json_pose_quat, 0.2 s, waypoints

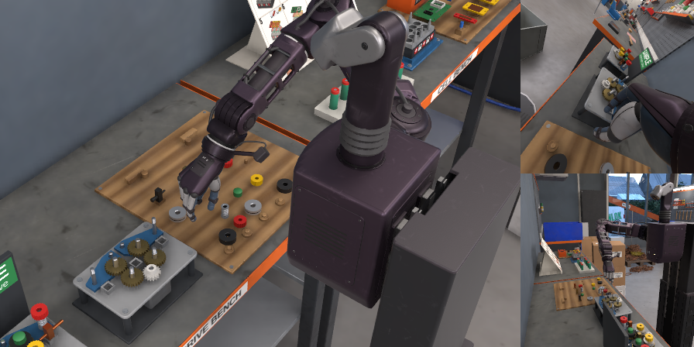R 369 -26 1017, 0 1 -100, 17 99 1, 19, tips 13 17 105, 13 61 106, 6 36 62, -9 34 55, -18 34 48. Base. Camera -275 717 1990, 42 -61 -67, -81 -59 3
{"arm": {"position": [0.369, -0.026, 1.017], "rotation": [0.001, 0.084, 0.996, 0.003], "gripper": 0.019, "thumb": [0.013, 0.017, 0.105], "index": [0.013, 0.061, 0.106], "middle": [0.006, 0.036, 0.062], "ring": [-0.009, 0.034, 0.055], "little": [-0.018, 0.034, 0.048]}, "base": [0.000, 0.000, 0.000]}

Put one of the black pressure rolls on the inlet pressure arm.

{"arm": {"position": [0.363, -0.127, 1.008], "rotation": [-0.001, 0.087, 0.996, 0.000], "gripper": 0.020, "thumb": [0.012, 0.018, 0.105], "middle": [0.006, 0.037, 0.062], "little": [-0.018, 0.034, 0.049]}}
